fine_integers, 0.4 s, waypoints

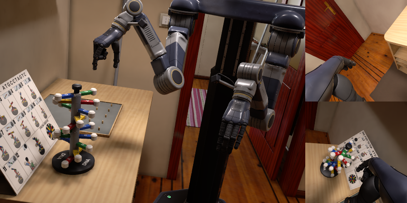R 430 -362 1086, 0 0 -100, 91 -42 0, 50, tips 15 2 125, 15 91 126, 6 44 74, -10 40 66, -22 39 59. L 472 126 951, 0 0 -100, -100 0 0, 96, tips 15 12 123, 21 -106 124, 4 -106 125, -13 -107 122, -28 -104 102. Base. Camera 1460 254 1417, -87 -35 -35, -41 90 12
42980,-36222,108572,-26500,-16854,-27,4988,1488,250,12457,1498,9095,12553,623,4381,7402,-986,4005,6587,-2151,3946,5919,47223,12600,95081,22207,-22208,-29,9600,1502,1198,12309,2112,-10566,12424,401,-10620,12530,-1256,-10690,12154,-2816,-10436,10223,0,0,0

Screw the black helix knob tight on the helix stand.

done
